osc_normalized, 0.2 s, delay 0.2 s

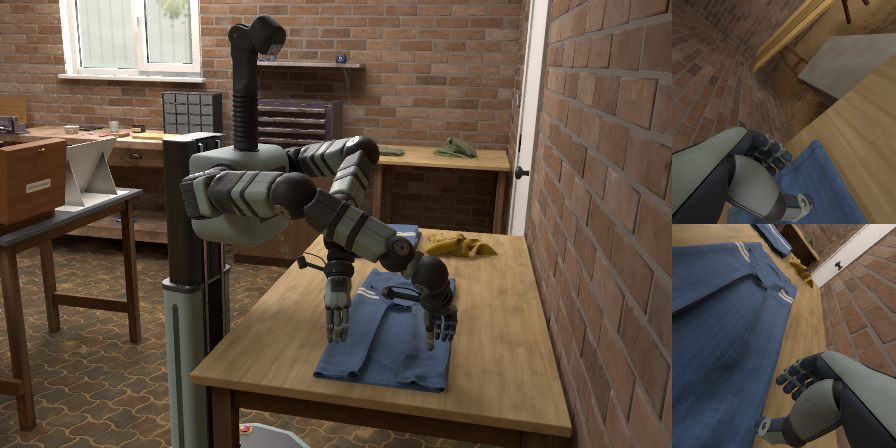R 609 -200 880, 0 1 -100, 12 99 1, 40, tips 13 13 104, 18 66 105, 3 66 105, -10 66 102. L 398 -246 879, 0 0 -100, -39 92 0, 41, tips 13 -12 105, 17 -66 106, 3 -66 105, -10 -67 103. Base. Camera 838 -1361 1438, -35 90 -26, 93 37 2

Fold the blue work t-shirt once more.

[0.000, 0.000, 0.000, 0.000, 0.000, 0.000, 0.00, 0.000, 0.000, 0.000, 0.000, 0.000, 0.000, 0.000, 0.000, 0.000, 0.000, 0.000, 0.000, 0.000, 0.000, 0.000, 0.000, 0.000, 0.000, -0.01, 0.000, 0.000, 0.000, 0.000, 0.000, 0.000, 0.000, 0.000, 0.000, 0.000, 0.000, 0.000, 0.047, -0.002, -0.029]
